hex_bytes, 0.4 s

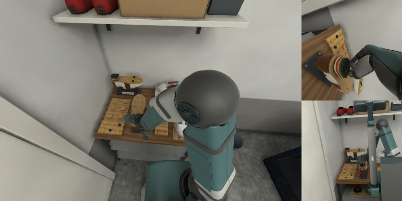R -107 639 391, 10 78 62, -99 -1 17, 7, tips 13 30 124, 15 62 125, 6 43 75. Base. Head 5 50. Camera 814, 0 77 64, 100 0 0

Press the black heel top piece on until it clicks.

8167FF81E800800800D6F81F7FA80B800835803800800800800800800800800
